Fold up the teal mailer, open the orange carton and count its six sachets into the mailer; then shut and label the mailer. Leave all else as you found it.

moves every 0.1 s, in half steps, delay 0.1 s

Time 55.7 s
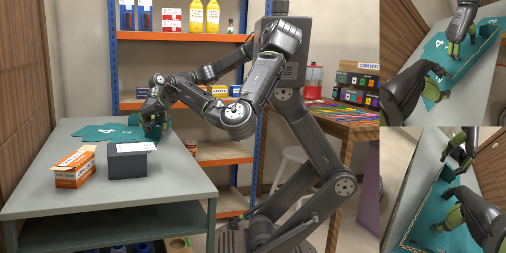C515 R458590570491600500486498401079t515499624i524592626m507594625r490540566l478539560e523537637 L467581534502599513591504459042t515482624i523426625m506424625r491459566l478461559e533551456

Rt499508501 L521502549499456494500i501498500
Rt500508501m500499500 L525504539498470496500
Rt500514501i500495501m499495500r500500499l500500499 L515504524499486497500i501499501
Rt500522500i499490501m499490500r500500497l501500497
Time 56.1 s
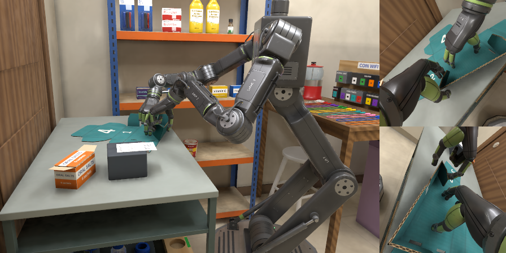C515 R458590570491600501485499401083t515498624i524599625m507593625r490540566l478539559e522537636 L472581544501599514599500487042t515482624i524424625m506425625r491459566l478461559e533560473

Rt501529500i499486502m499487500
Rt501527500m500492500r500500497l501501497
Rt500521500i499488501m500499500r500500497l501500497 Li500501500
Rt500514501i499490501m500504501l500500498
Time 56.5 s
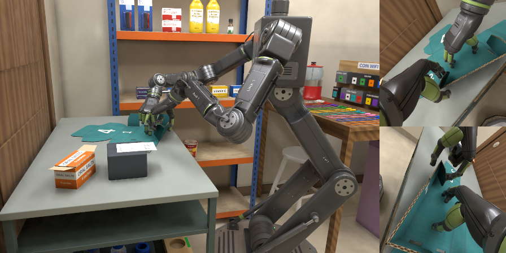C515 R458590570491600501485500401073t515502625i524598625m506582625r490540562l479540556e522537636 L472581544502599514599500487043t515482624i524424626m506425625r491459566l478461559e533560473

Rt500508501i499491501m500506501r500500497l500500498 L496502500
Rt501504500i500493500m500506500l500500498 L493504500i500501500
Rt501501500i500495500m500506500r499501498l500501498 L492504502i500502500
Rt501500500m500505500r499502500l500501500
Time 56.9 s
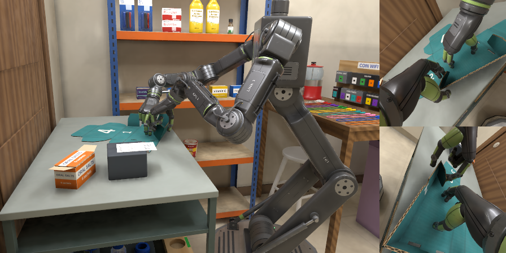C515 R457590569490600501485500401074t514503624i524597625m506588625r490540559l479540553e522537636 L471581544502599514599500487042t515482624i524425626m506425625r491459566l478461559e533560473

Rr500501501l500501501
Rt501500501r500500503l500500503
Rt501499501i499496501m500503501 Lt500495500i499501499m500504500
Ri499497501m500503500r500500503l501499503 L498502503t500488500i500501500m500511500
Rt501499500r500500502 L497502505m500511500
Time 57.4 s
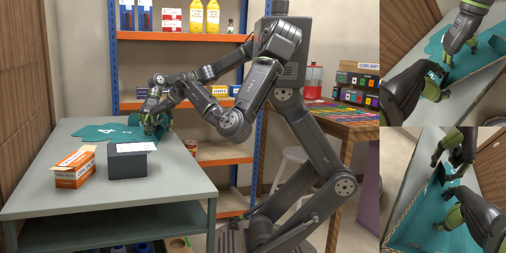C515 R457590569490600501485500401075t514503625i524596625m506590625r490541561l478540556e522537636 L471581544502599514599500487038t515479624i524426625m506427625r491459566l478461559e533560473

Rr500500502 L497502508t500496500i500499500m500512500
Rl500500501 L497502508t501494498i499506499m500501499r500500499
L496502507t502486495i499511498m500502497r500500497l501499498
Rr500499501 L496502510t502484495i499509498m500502497l501499497
